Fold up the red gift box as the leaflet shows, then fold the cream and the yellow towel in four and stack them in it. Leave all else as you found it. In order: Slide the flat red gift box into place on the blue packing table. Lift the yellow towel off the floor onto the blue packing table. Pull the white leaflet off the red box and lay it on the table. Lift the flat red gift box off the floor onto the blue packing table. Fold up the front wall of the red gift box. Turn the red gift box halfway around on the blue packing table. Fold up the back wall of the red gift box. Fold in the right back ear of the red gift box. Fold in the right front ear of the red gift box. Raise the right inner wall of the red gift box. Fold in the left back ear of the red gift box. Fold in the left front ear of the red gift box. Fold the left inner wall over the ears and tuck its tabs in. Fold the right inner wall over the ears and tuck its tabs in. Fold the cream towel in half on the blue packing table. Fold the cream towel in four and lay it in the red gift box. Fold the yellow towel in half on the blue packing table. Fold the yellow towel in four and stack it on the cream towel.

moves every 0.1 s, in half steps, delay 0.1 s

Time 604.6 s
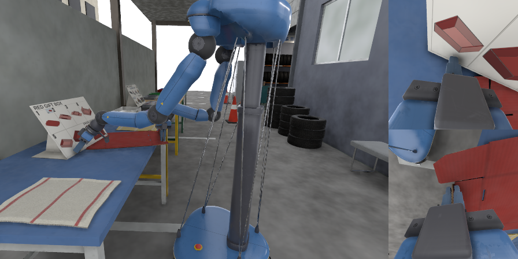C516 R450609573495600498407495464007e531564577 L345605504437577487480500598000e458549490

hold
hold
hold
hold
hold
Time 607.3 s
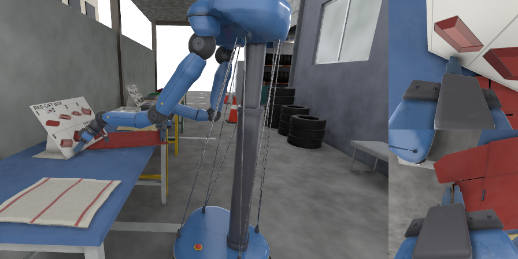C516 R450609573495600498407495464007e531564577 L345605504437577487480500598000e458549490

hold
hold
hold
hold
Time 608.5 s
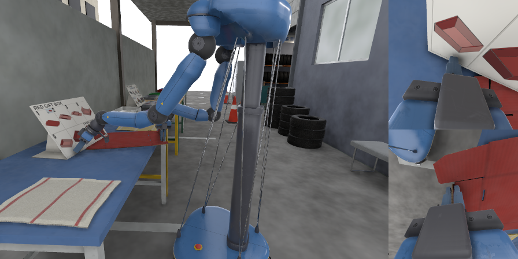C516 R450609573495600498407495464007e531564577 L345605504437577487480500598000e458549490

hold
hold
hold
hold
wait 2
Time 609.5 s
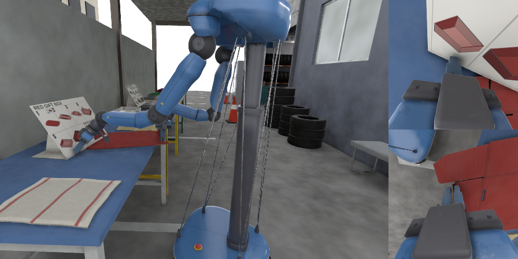C516 R450609573495600498407495464007e531564577 L345605504437577487480500598000e458549490

hold
hold
hold
hold
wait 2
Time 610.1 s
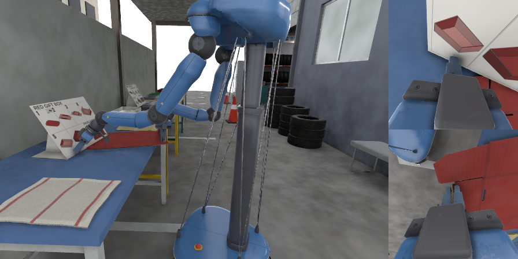C516 R450609573495600498407495464007e531564577 L345605504437577487480500598000e458549490

hold
hold
hold
hold
hold
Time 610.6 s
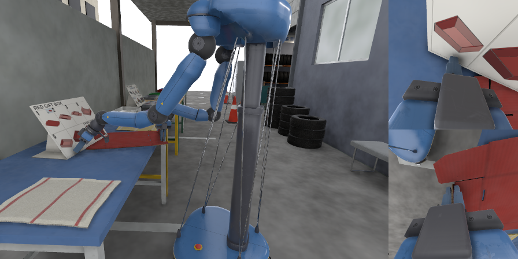C516 R450609573495600498407495464007e531564577 L345605504437577487480500598000e458549490

hold
hold
hold
hold
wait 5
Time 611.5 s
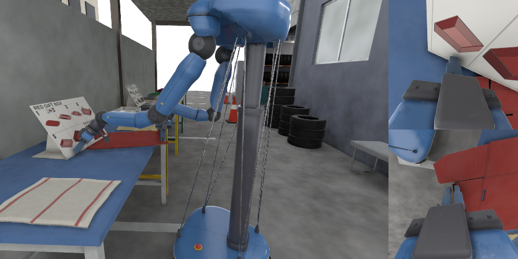C516 R450609573495600498407495464007e531564577 L345605504437577487480500598000e458549490

hold
hold
hold
hold
hold
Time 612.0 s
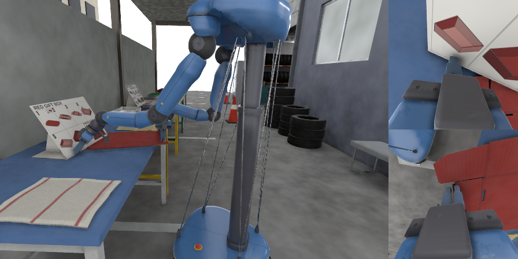C516 R450609573495600498407495464007e531564577 L345605504437577487480500598000e458549490

hold
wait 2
L504500502
L511500507
L516500514
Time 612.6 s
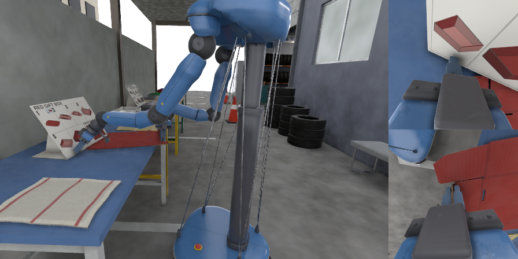C516 R450609573495600498407495464007e531564577 L347605505437577487480500598000e460550490

L517500523
L513502535
L505500542
L501498547
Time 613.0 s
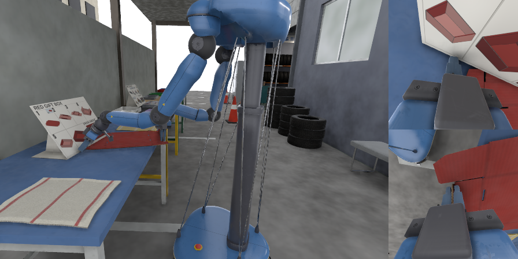C516 R450609573495600498407495464007e531564577 L349605511437577487480500598000e461550492

L502500548
L502500548
L502500544
L496500535
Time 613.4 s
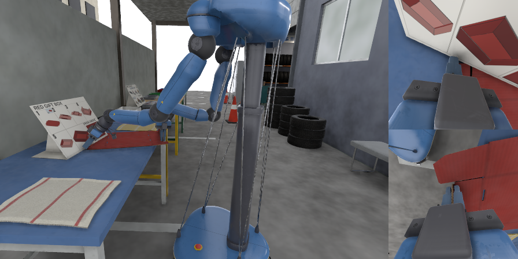C516 R450609573495600498407495464007e531564577 L350605520437577487480500598000e459548496

L490498525
L487500513
L487500501
L491500496
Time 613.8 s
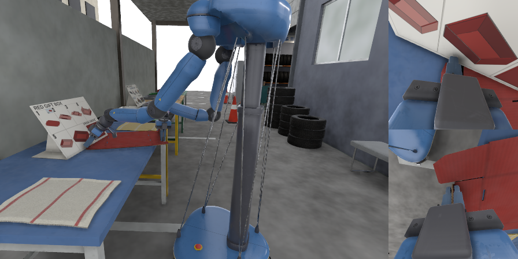C516 R450609573495600498407495464007e531564577 L347605525437577487480500598000e455544499

hold
hold
hold
hold
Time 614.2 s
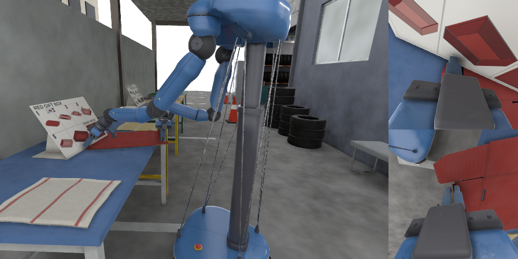C516 R450609573495600498407495464007e531564577 L347605525437577487480500598000e455544499

L494502499
L492502498
L491502496
L488500496
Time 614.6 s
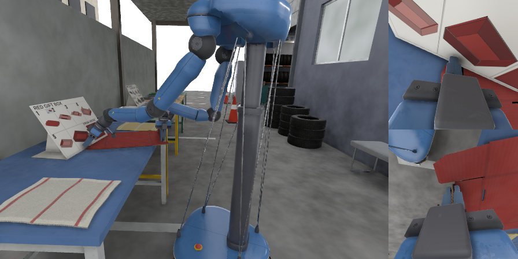C516 R450609573495600498407494464007e531564577 L347605525437577487480500598000e454543500

L487500494
L484502494
hold
hold
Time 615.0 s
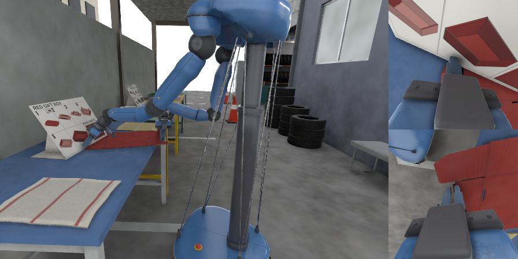C516 R449609573494600498407494464008e531564577 L346605525437577488481500598000e453543500

hold
L489502493
L486502492
L485500491
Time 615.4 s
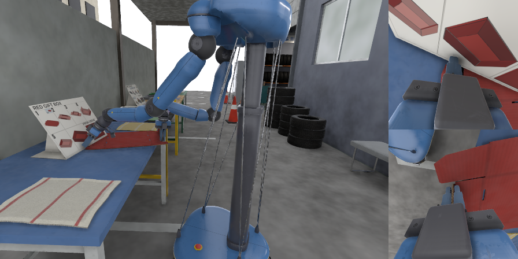C516 R449609573494600497407493464008e531564577 L346605525437577488481500598000e453542500

L482500490
L479502490
L479502490
L480502487
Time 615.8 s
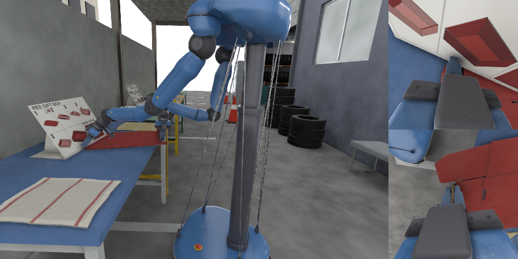C516 R449609572493600497407492464009e531564577 L344605524438577488481500598000e452541500

hold
hold
hold
L480502487
L477502486
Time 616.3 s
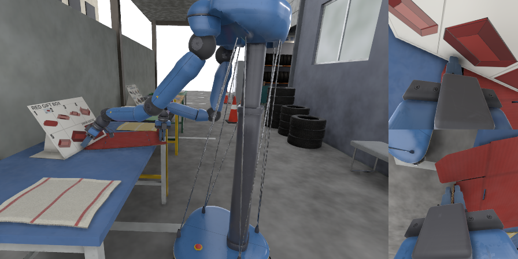C516 R448609572492600497407492465009e531564577 L344605524438577488481500598000e451541500

L476502484
L473502484
hold
hold
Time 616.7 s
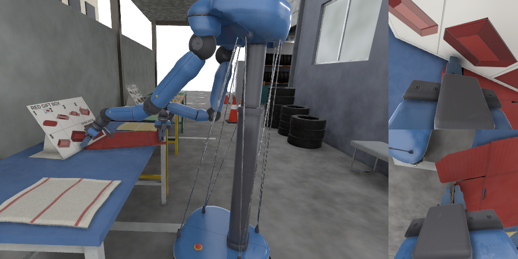C516 R448609572491600497407491465010e531564577 L343605524438578489482500598000e450540500

hold
L475502483
L472502482
L471502480
L471502480
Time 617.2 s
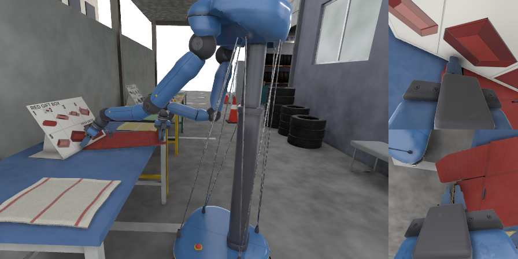C516 R447609572491600497407490465010e531564577 L343605524438578489482500598000e450539500

hold
hold
hold
hold
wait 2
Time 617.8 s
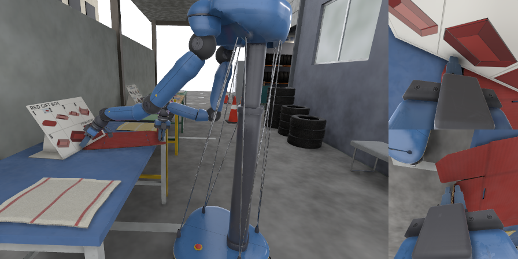C516 R447609572490599497407490465010e531564577 L342605524438578489482500598000e449539500

hold
hold
hold
hold
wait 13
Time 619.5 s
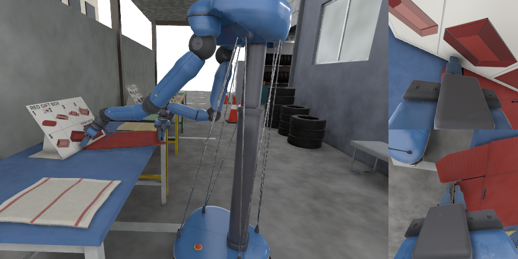C516 R447609572490599497407490465010e531564577 L342605524438578489482500598000e449539500

hold
hold
hold
hold
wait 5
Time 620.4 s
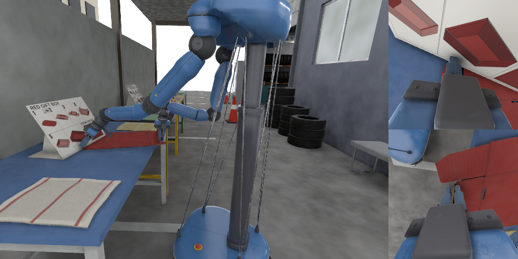C516 R447609572490599497407490465010e531564577 L342605524438578489482500598000e449539500

hold
hold
hold
hold
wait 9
